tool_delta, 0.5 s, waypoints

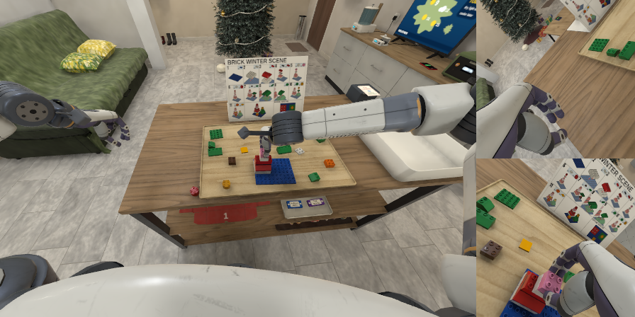R 99 443 392, 0 100 0, -3 0 100, 25, tips 15 26 124, 22 66 125, 6 67 125, -10 42 56, -22 42 51. L -391 374 380, 0 100 0, -26 0 -97, 16, tips 15 -31 124, 24 -62 126, 6 -62 125, -10 -40 66, -22 -39 60. Base. Head 5 51. Camera 1364, 0 78 63, 100 0 0

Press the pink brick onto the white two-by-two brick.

R500502504500500500485t505540482i498479493m500481491r500500501l500500500 L500500500500500500499t500500500i500500500m500499501r500500500l500499500 B500500500
